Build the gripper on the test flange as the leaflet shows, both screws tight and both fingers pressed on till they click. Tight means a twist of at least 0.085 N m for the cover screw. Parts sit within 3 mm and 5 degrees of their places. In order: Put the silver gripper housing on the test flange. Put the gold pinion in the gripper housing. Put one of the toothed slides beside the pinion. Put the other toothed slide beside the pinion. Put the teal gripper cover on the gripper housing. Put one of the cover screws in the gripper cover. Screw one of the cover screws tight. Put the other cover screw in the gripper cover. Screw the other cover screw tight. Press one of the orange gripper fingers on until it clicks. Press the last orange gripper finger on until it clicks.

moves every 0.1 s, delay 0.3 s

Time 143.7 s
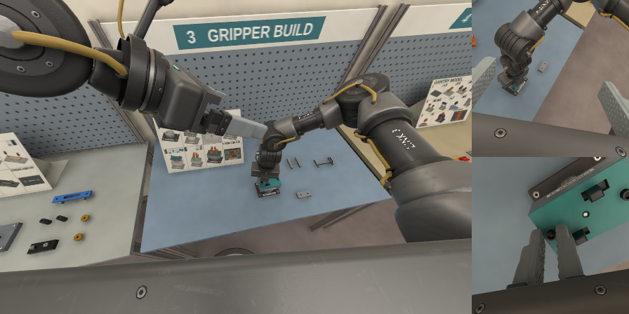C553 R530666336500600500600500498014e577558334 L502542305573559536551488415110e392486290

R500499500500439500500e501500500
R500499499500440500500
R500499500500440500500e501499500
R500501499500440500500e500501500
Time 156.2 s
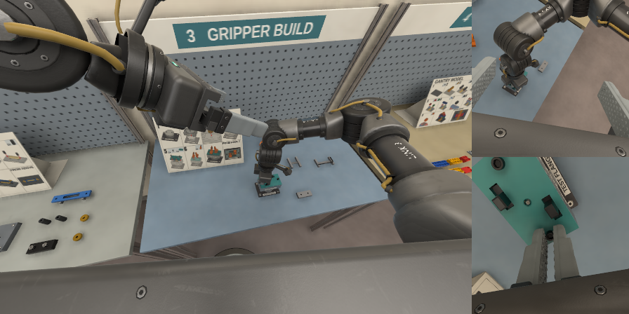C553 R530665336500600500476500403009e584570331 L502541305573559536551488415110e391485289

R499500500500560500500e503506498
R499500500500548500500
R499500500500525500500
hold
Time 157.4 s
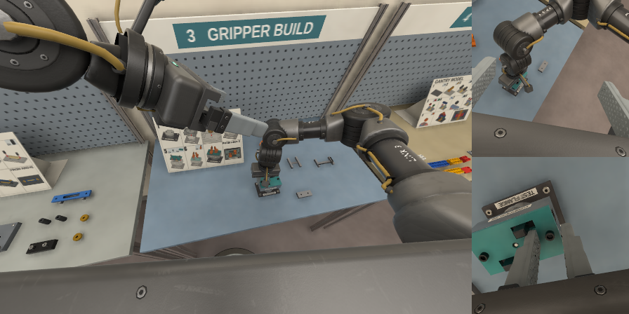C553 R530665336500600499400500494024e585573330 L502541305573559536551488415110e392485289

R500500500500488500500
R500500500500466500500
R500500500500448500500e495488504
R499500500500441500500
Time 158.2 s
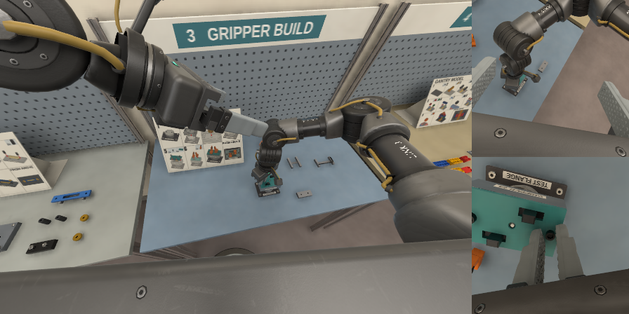C553 R530665336500600500428500431014e584569332 L502541305573559536551488415110e392485289

R500500500500440500500e494487503
R500500500500440500500
R500500500500440500500
R500500499500441500500e493487503
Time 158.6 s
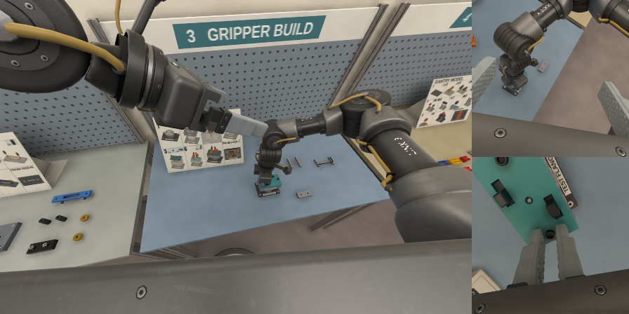C553 R530665336500600500501500400014e582565333 L502541305573559536551488415110e392485289

R500500499500440500500
R500499500500440500500
R500499500500440500500e496494501
R500499500500440500500
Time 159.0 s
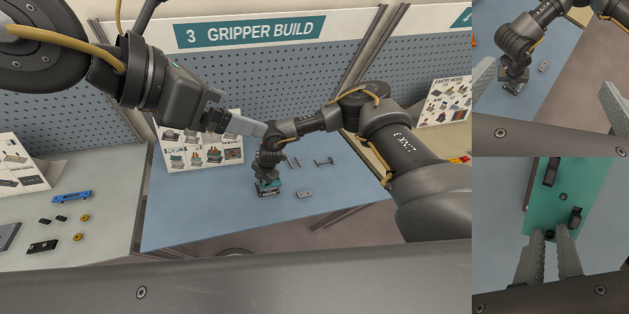C553 R530665336500600500574500432014e580561334 L502541305573559536551488415110e392485289

R501500500500440500500e500499500
R500500500500440500500e501502500
R500500500500441500500
R500500500500440500500e503503499
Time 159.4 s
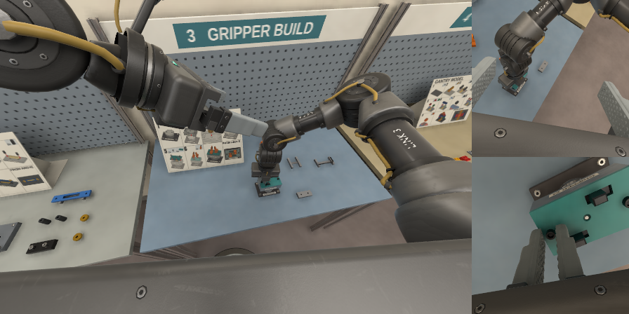C553 R530665336500600500600500509014e577557335 L502541305573559536551488415110e392485289

R500499500500440500500
R500501500499440500500e503503499
R500501500500440500500
R500500500500440500500e502500500
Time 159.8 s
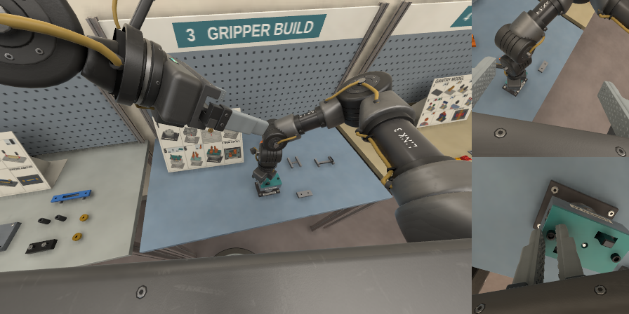C553 R530665336500600501562500579014e578557334 L502541305573559536551488415110e392486289

R500499500500440500500e502500500
R500500499499441500500
R500499500500440500500e500500500
R500500500500440500500
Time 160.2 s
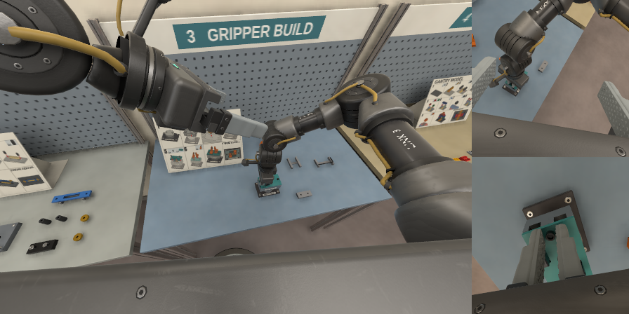C553 R530665336500600500484500599014e578557334 L502542305573559536551488415110e392485289

R500500500500452500500
R500500500500475500500
hold
R500500500500499500500
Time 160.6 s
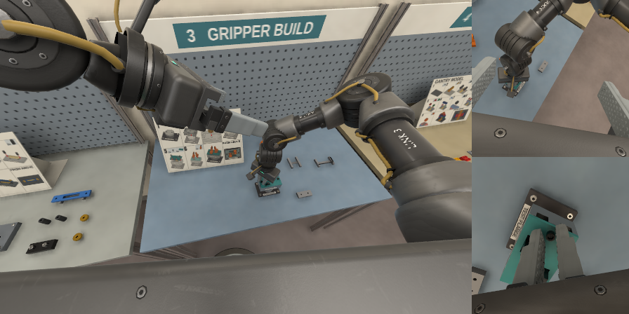C553 R530665336500600500417500556014e578557334 L502541305573559536551488415110e392485289

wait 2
R500500500500501500486
hold
R500500500500500500500
hold
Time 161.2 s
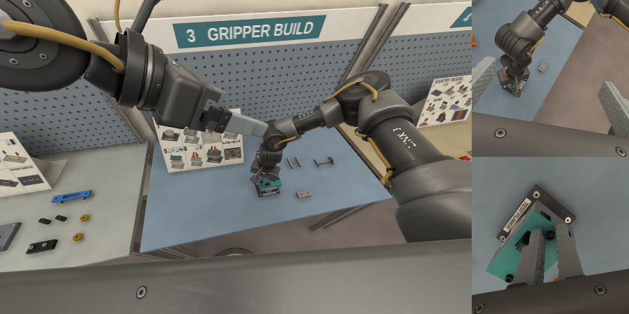C553 R530665336500600500411500545014e577556335 L502541305573559536551488415110e392485289

R500500499500504500500
R500500499500523500500
R500500499500544500500
R500500500500556500500
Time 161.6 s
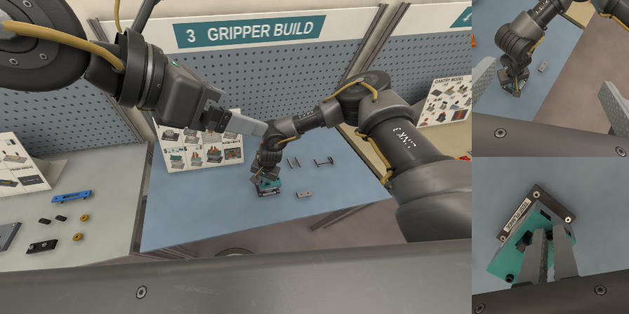C553 R530665336500600500411500545008e577556335 L502541305573559536551488415110e392485289

R500500500500560500500
R500500500500560500500
R500500500500560500500
R500500500500559500500
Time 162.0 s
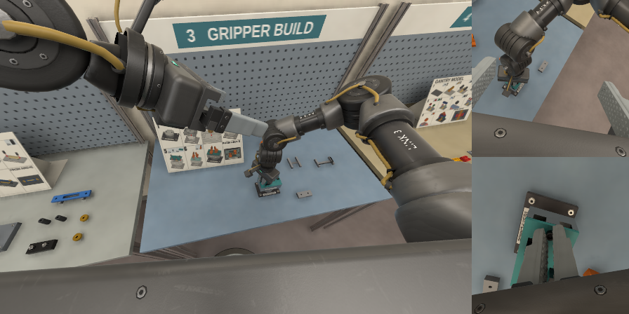C553 R530665336500600500443500582008e579559334 L502541305573559536551488415110e392485289

R500500500501560500500e507511497
R500500499501560500500
R500500499500560500500
R500500499500560500500
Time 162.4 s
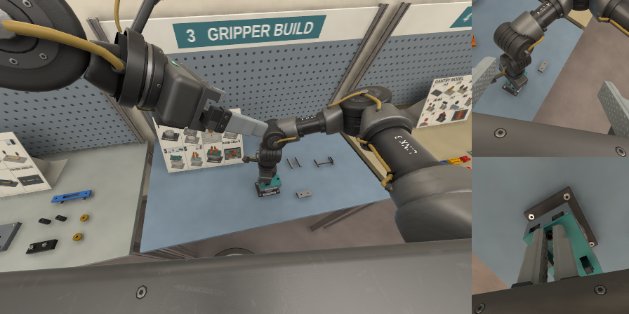C553 R530665336500600500521500598008e582564333 L502541305573559536551488415110e392485289

R500500499500560500500e502508498
R500500499500559500500
R500500499500559500500e500500500
R500500499500560500500
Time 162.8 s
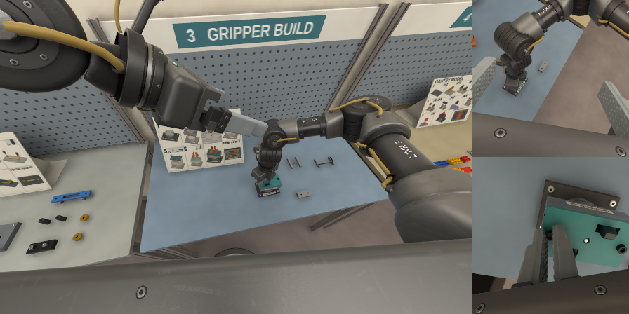C553 R530665336500600500586500551008e584569331 L502541305573559536551488415110e392485289

R499500499500559500500e499501500
R499500499500545500500e499501500
R500500500500531500500e497494502
R500500500500522500500
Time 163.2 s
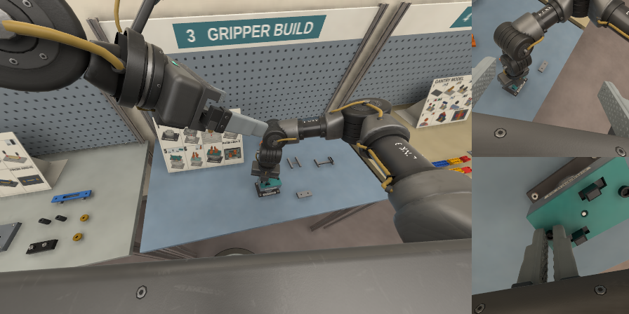C553 R530665336500600500596500472008e584570331 L502541305573559536551488415110e392485289

R500500500500521500500
R500500500500520500500
R501500500500522500500
R501500500500535500500e501499500
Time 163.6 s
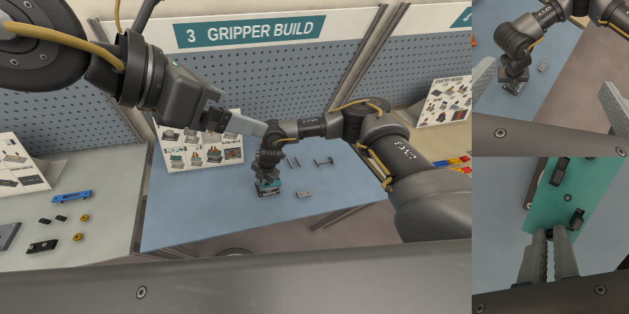C553 R530665336500600500571500430008e584570332 L502541305573559536551488415110e392485289

R500500500500549500500e499496501
R500500500500558500500
R500500499500557500500e499497501
R501500499500545500500
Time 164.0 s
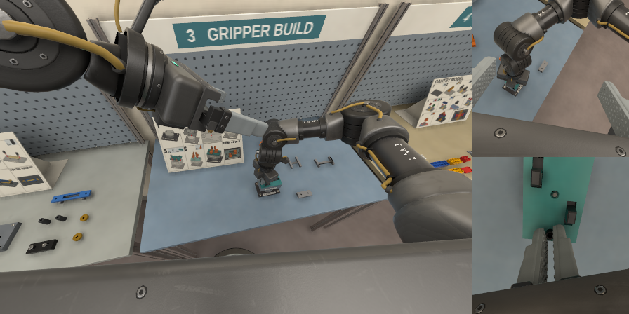C553 R530665336500600500543500410008e584571331 L502541305573559536551488415110e392485289

R501500499500531500500
R500500499500522500500
R500500499500520500500e500500500
R499500499500520500500
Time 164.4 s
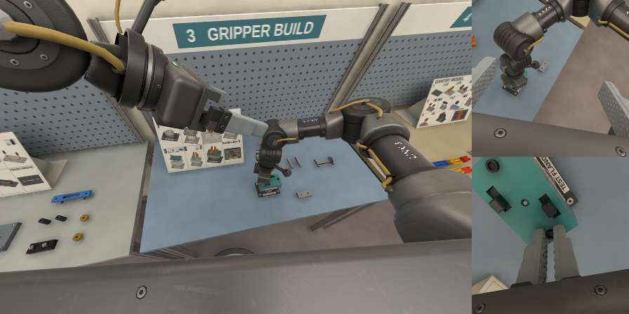C553 R530665336500600500471500404009e584570331 L502541305573559536551488415110e392485289

R499500500500522500500
R499500500500534500500e499497501
R500500500500549500500
R500500499500558500500e502503499
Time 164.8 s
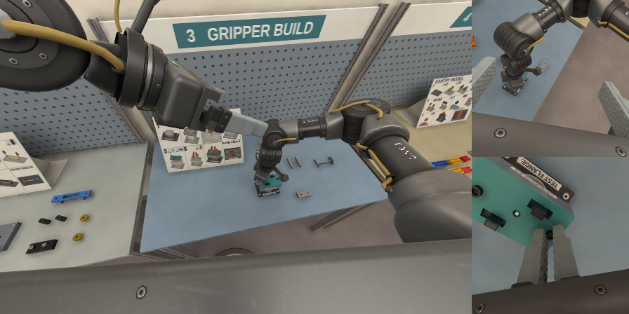C553 R530665336500600500444500417008e584570331 L502541305573559536551488415110e391485289

R500500499500481500500e500500500
hold
R499500500500461500500
hold
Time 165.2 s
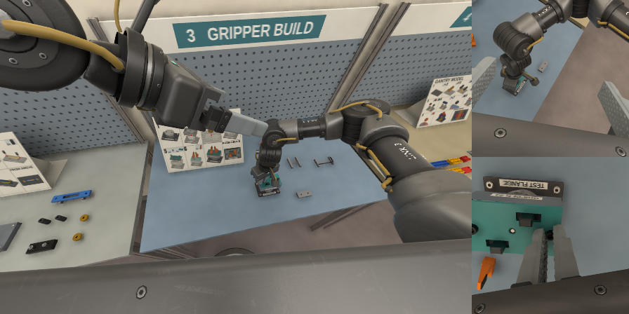C553 R530665336501600500408501462009e584571331 L502541305573559536551488415110e392485289

hold
R499500500500519500500
R499500500500536500500
R499500500500547500500
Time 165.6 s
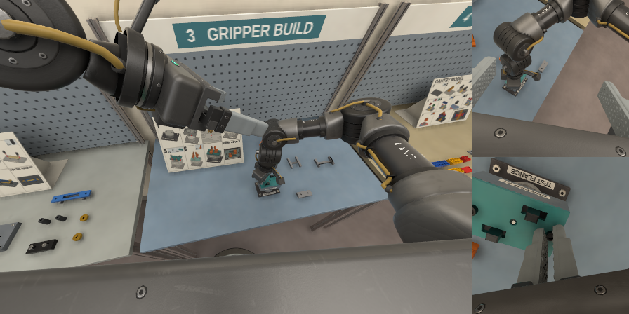C553 R530665336501600500428501430008e584570331 L502541305573559536551488415110e391485289

R500500500500491500500
hold
hold
hold
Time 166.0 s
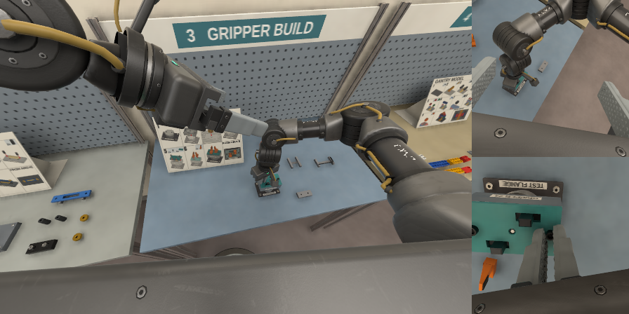C553 R530665336501600500408501462009e584572331 L502541305573559536551488415110e391485289

hold
R500500499500515500500e499497501
R500500499500530500500e498493502
R500500499500538500500
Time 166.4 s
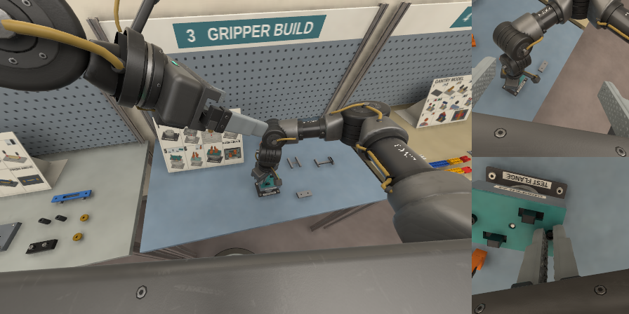C553 R530665336501600500419501441008e585572331 L502541305573559536551488415110e392485289

R500500500500535500500e499500500
R500500500500524500500
hold
hold
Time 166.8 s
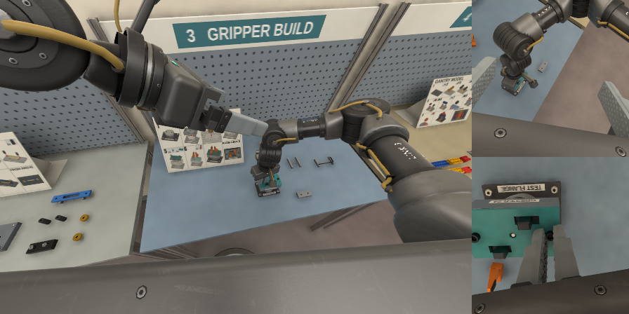C553 R530665336501600500405501469009e584570331 L502541305573559536551488415110e391485289

hold
R500500500500500500515
R500500500500500500507
hold
hold
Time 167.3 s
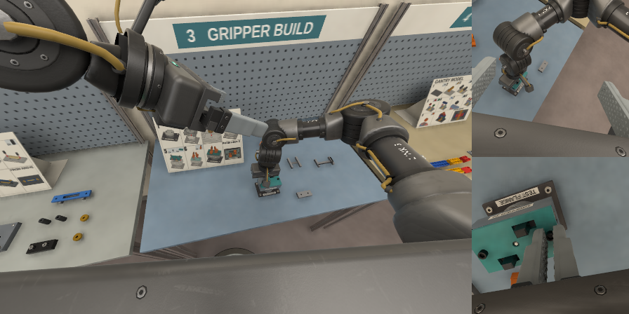C553 R530665336501600500401501490008e584571331 L502541305573559536551488415110e392485289

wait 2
R500496500
R500491500
R500485500
R500483500500498500500
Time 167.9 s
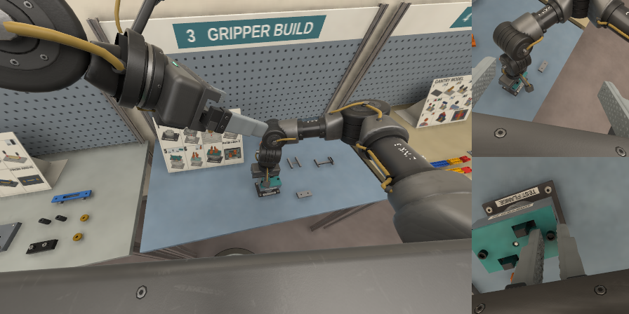C553 R530665336501600500401501490015e584571331 L502541305573559536551488415110e392485289

R501483501500488500500
R502485503500475500500e499478504
R504488506500463500500e499473504
R507491510500456500500e500475503
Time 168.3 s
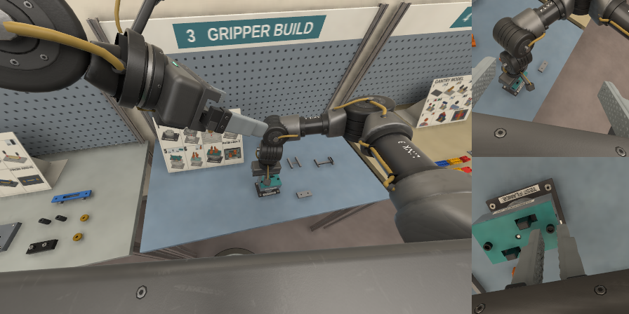C553 R530660336500600500401500489015e585568332 L502541305573559536551488415110e392485289

R508494512500454500500e503482501
R510497513500453500500e504490500
R511500514499452498500e501495500
R511502514498452496500
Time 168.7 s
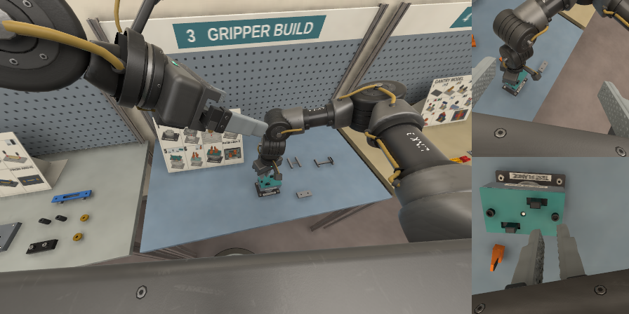C553 R532655339500600500415501447015e585559333 L502541305573559536551488415110e392485289

R511504515498452493500
R511504516499453492500
R511506516501453490500
R512506516502453489500e478492504
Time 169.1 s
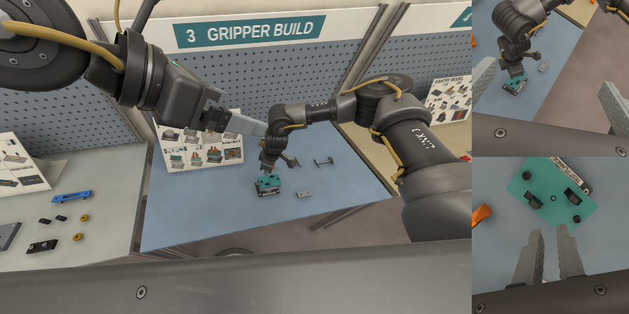C553 R536655344503600500464501407015e585556333 L502541305573559536551488415110e391485289

R512507516504453488500e478492503
R513508517507454488500e486496501
R513509518509455489500e501510499
R513510518510454490500e517518497
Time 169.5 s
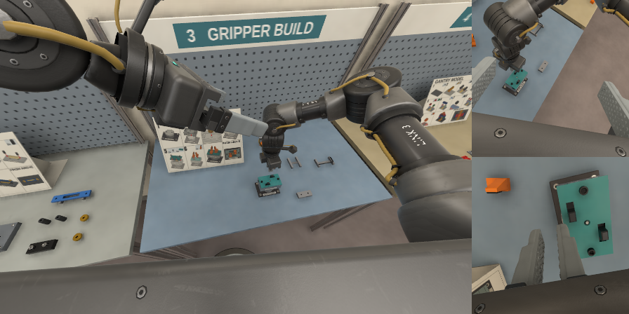C553 R540657350514599505527501404015e578553335 L502541305573559536551488415110e392485289

R514511519512455492500e534524493
R514512519514456494500e545523489
R514511518513461496500e552523484
R512510515511468498500e551518482
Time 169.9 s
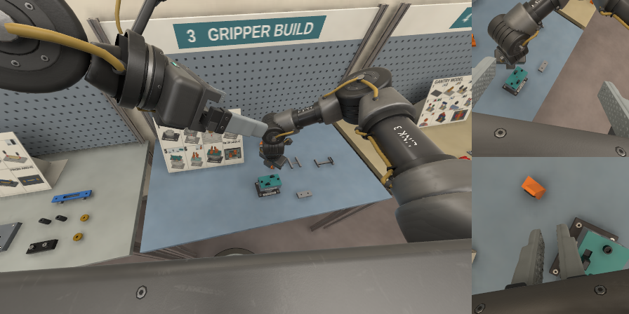C553 R545661357520594527579501439015e578555335 L502541305573559536551488415110e392485289

R508507512508477499500e541513484
R505505508505486500500e528511487
R502502505503493501500
hold
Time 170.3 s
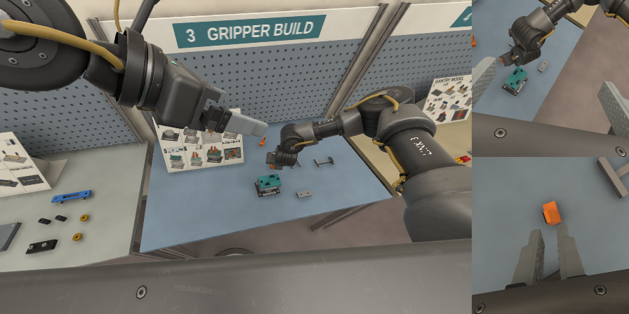C553 R550665364506587549599500488015e595563329 L502541305573559536551488415110e391485289

hold
hold
hold
R500495505500501500522
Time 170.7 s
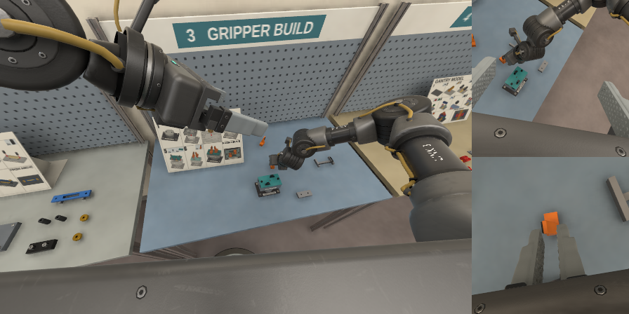C553 R552666367499585553600500502015e603566326 L502541305573559536551488415110e391485289

R499493511500502500500
R498505518500503500500
R498523520500504500500
R499535514
R500536507500502500500
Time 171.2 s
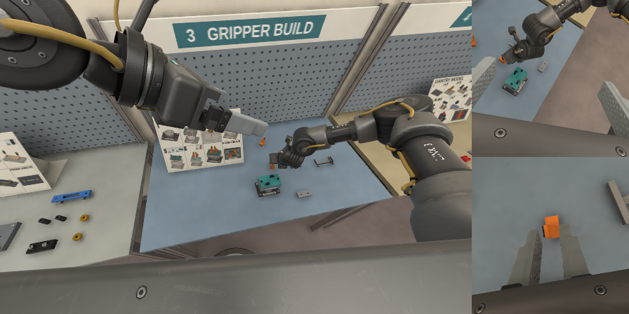C553 R552665369499585553600500501027e602565326 L502541305573559536551488415110e391485289

R500531501
R500524500
R500517499
R500512499
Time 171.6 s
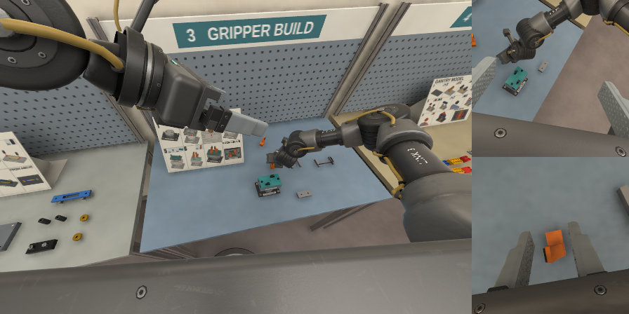C553 R551676374502585553600500497037e597573326 L502541305573559536551488415110e392485289

R500507500
R500503500
hold
hold
